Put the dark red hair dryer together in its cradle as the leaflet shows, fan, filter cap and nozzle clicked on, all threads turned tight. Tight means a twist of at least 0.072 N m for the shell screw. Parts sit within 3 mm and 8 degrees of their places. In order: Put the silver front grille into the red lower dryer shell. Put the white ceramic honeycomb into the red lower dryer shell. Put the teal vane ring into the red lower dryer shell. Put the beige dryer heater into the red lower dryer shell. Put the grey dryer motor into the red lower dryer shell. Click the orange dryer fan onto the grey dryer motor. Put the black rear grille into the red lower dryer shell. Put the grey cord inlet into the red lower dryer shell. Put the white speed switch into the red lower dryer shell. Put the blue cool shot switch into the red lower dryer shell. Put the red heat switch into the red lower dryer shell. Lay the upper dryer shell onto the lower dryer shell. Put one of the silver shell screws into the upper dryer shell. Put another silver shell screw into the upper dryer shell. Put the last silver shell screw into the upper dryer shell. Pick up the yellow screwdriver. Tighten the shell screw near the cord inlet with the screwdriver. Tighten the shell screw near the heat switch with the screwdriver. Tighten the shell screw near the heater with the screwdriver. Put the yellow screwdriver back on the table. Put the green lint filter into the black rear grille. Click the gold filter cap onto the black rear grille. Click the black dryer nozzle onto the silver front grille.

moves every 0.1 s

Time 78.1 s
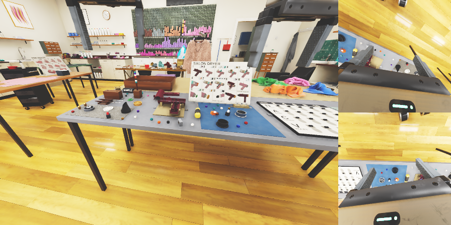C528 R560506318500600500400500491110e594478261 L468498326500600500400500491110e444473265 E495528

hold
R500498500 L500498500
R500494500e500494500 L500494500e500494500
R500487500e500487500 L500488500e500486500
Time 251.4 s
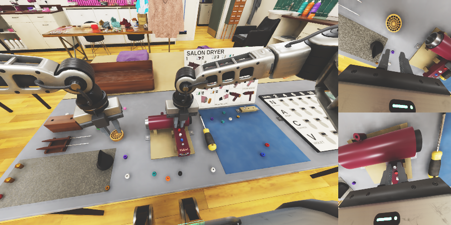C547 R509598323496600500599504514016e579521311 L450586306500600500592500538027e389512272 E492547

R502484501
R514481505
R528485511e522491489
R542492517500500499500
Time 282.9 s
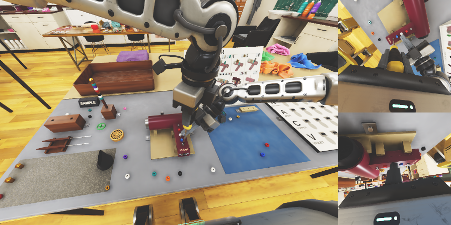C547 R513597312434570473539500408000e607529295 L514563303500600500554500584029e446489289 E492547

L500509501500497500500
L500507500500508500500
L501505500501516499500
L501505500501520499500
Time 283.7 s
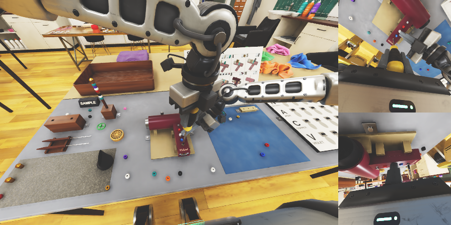C547 R513597312434570473539501408000e607529295 L514564302500600500584501554029e445493291 E492547

L501504499500521500500
L501504499500521499500
L501504499500521499500
L501504499500521499500
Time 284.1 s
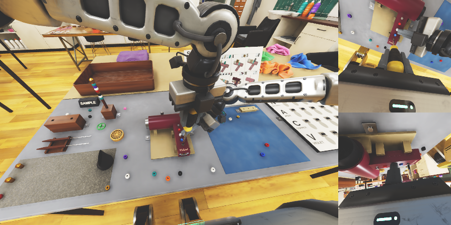C547 R513597312434570473539501408000e607529295 L514564301499600500596501527029e445495292 E492547

L501504499500524499500
L500504498500538499500
L500504497499552499500
L499504497499560499500
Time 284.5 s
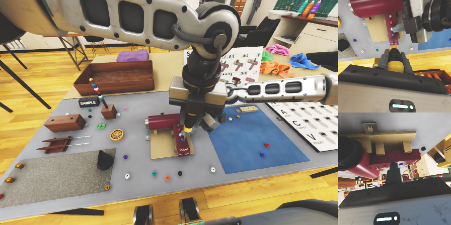C547 R513597312434570473539501408000e607529295 L514564300499600501595501468029e444498294 E492547

L498504497499559499500
L498504498499545499500
L499504499499530500500
L499504499499523500500
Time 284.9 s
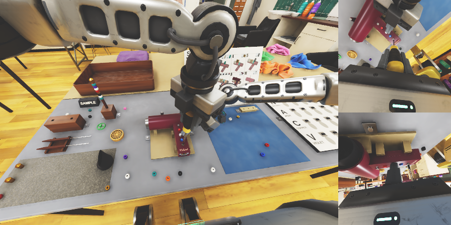C547 R513597312434570473539501408000e607529295 L514564300500600501561501421029e442503296 E492547

L499504499499522500500
L499504499499521500500
L498504499499524500500e497504501
L497504499499537500500
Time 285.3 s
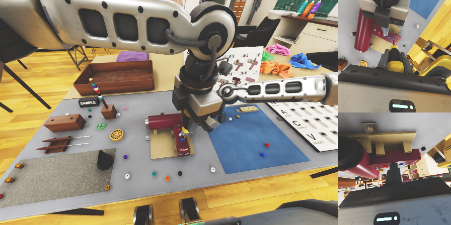C547 R513597312434570473539501408000e607529295 L513564299500600501531501405029e441504296 E492547

L496504500499549500500
L497504500498543500500
L498504501498531500500
L498504500499523501500
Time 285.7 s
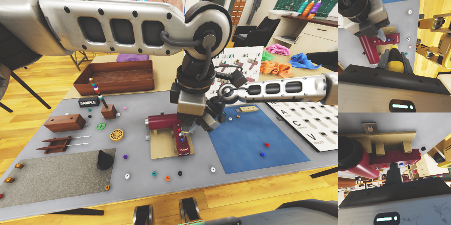C547 R513597312434570473539500408000e607529295 L512564300501600501477501403029e440508297 E492547

L498504500499521501500
L498504500499521501500
L498504501499524501500
L497504502499537501500
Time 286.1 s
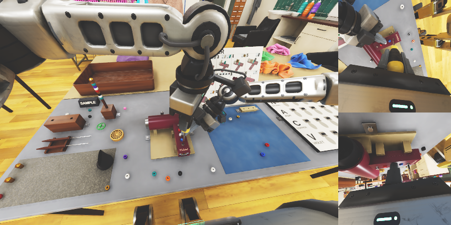C547 R513597312434570473539501408000e607529295 L512564300501600501446501416029e439509298 E492547

L497504503499552501500
L497504504499560501500
L498504504499561501500
L498504504500561501500
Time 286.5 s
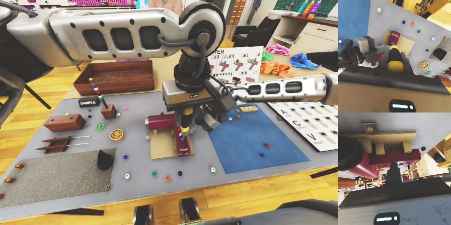C547 R513597312434570473539501408000e607529295 L511564301501600500401501485029e438514299 E492547

L499504504500562501500
L500504505500562501500
L501504504500558502500
L501504503500537502500
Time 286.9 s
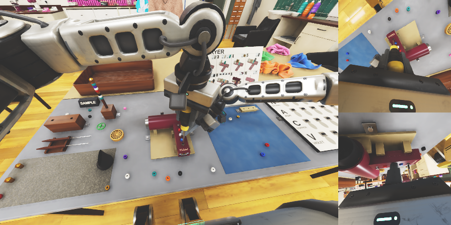C547 R513597312434570473539501408000e607529295 L512564302501600500422501563029e439518299 E492547

hold
L499504501501503501500
hold
hold
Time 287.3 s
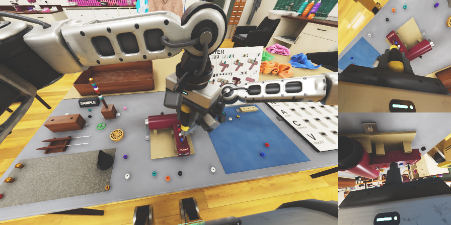C547 R513597312434570473539501408000e607529295 L512564302500600500426500567029e440518299 E492547

L499498502500502501500
L498493502500499501500e501493499
L498492500500478501500e498488498
L498496498500454500500
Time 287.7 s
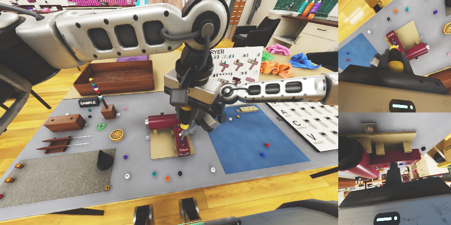C547 R513597312434570473539500408000e607529295 L511562302500600500413500550029e440516299 E492547

L498499497500442500500
L498500497500439500500
L500500496500439500500
L501500496500439500500
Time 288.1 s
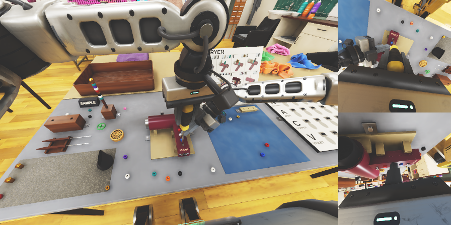C547 R513597312434570473539500408000e607529295 L511562301500600500407500464029e439512298 E492547

L502500496500439500500
L502500497500439500500
L503500498500439500500
L504500498500439500500e503485495
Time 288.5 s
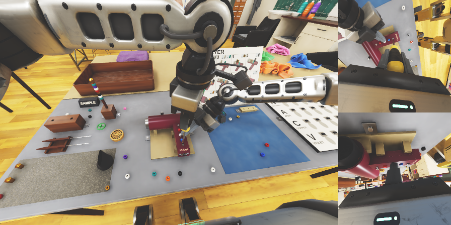C547 R513597312434570473539500408000e607529295 L512562299500600500470499405029e440508297 E492547

L504500499500440500500
L504500500501440500500
L504500501501439500500
L504499501500439500500
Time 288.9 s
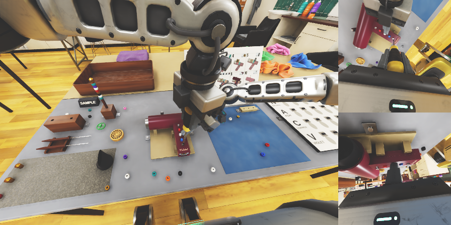C547 R513596312434570473539500408000e607529295 L513562299500600500555500416029e442501295 E492547

L503500503500439499500
L503500504500439500500
L502500504500439500500e506483492
L501500504500439500500e506482491
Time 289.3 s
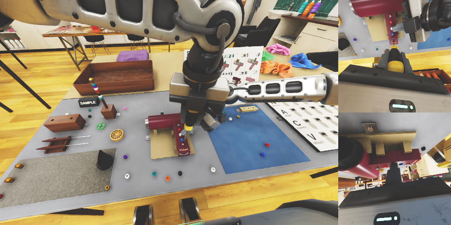C547 R513597312434570473539500408000e607529295 L514562301500600500600500491029e444495292 E492547

L500499504500439500500
L499500504500439500500
L499501504500440500500
L498503504500444500500
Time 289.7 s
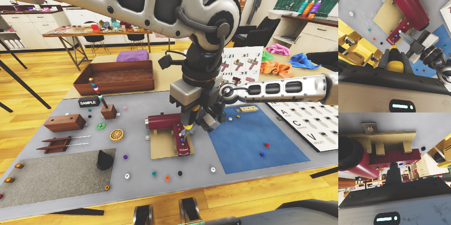C547 R513597312434570473539500408000e607529295 L514562302500600500570500571029e446488288 E492547

L499507503500464500500
L500509501500490500500
L501507498500522500500
L501507497500545500500
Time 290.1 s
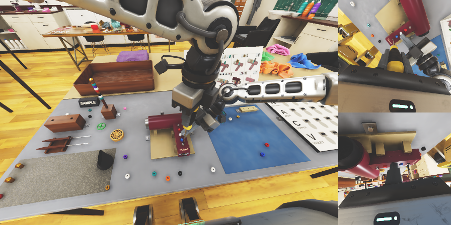C547 R513597312434570473539501408000e607529295 L514564303499600501571500571029e447488288 E492547

L501507497499543500500
L501507498499531500500
L500507498499523499500
L500507498499522499500
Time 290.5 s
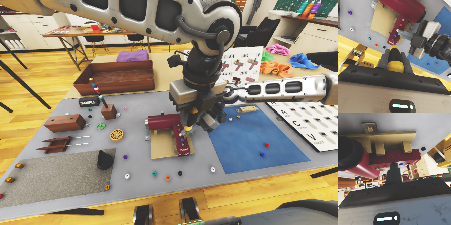C547 R513597312434570473539501408000e607529295 L514564302499600501594500534029e446491290 E492547

L500507498499522499500
L501507498499524500500
L500507497498537500500
L500507496498553500500
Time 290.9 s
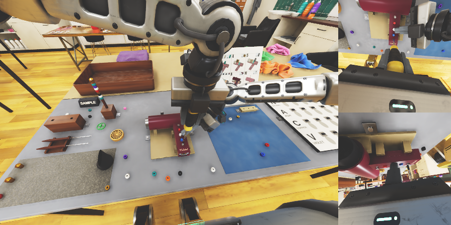C547 R513597312434570473539501408000e607529295 L514564301499600501599501490029e445494292 E492547

L498507496498561499500
L497507496498562499500
L497507496498562500500e493516507
L496507497498562501500
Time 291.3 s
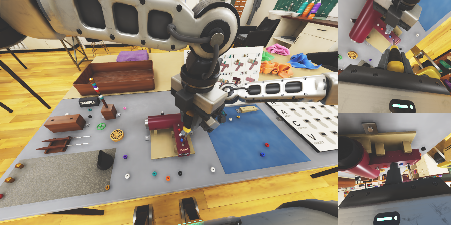C547 R513597312434570473539501408000e607529295 L514564300500600502555501416029e442500294 E492547

L495507498498562501500
L495507499498562501500
L495507500498562501500
L495507501499559502500
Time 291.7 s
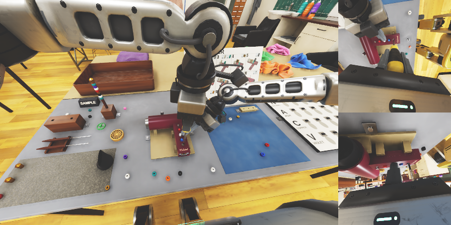C547 R513597312434570473539501408000e607529295 L512564300501600501470501405029e440506297 E492547

L496507501499545502500
L497507501499531502500
L497507501499523502500
L497507502499521502500
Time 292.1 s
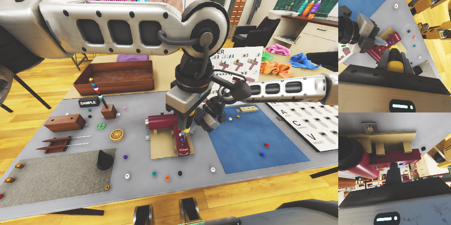C547 R513597312434570473539501408000e607529295 L512564300501600501432502427029e439509297 E492547

L497507502499521502500
L497507502499524502500
L497507503500538502500
L497507504500552502500
